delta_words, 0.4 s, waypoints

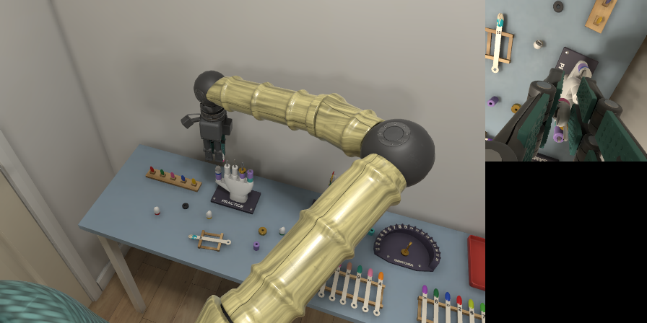R -76 807 774, -1 100 1, 22 0 98, 17. Base. Camera 1824, 0 74 68, 100 0 0

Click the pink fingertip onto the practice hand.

R right 85 down 16 away 2 cw 7 close 8 B500500500
